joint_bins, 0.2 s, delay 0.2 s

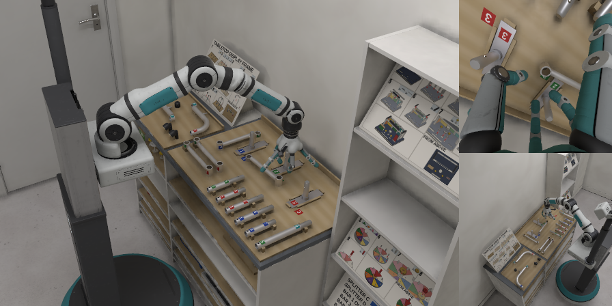R joints 11 57 70 0 54 -87, 710 -130 125, -2 1 -100, 25 97 0, 53, tips 0 -34 147, 112 -37 129, 20 28 146, -20 28 147, -111 -36 131. Torso joints 719. Base. Camera -228 -1590 1488, 34 72 -60, 91 -42 1

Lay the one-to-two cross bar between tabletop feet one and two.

122 123 139 128 120 181 84 128 128 128 128 128 128 128 128 128 128 128 128 128 128 128 128 128 128 128
